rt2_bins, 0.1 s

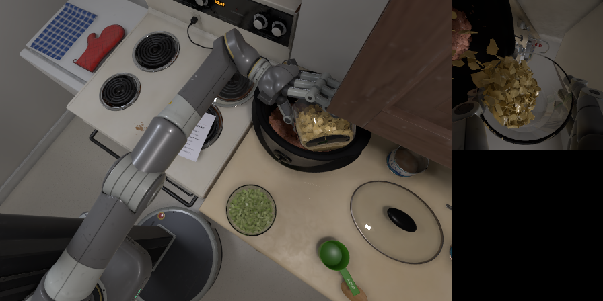R 358 737 315, 97 -10 -22, 23 20 95, 139, tips 0 -88 176, 30 81 181, 0 74 180, -30 70 179. Camera 359 423 879, -26 20 -94, 84 54 -12

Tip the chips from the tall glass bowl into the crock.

0 127 129 129 120 123 129 53 128 129 128 128 128 128 128 128 128 128 128 128
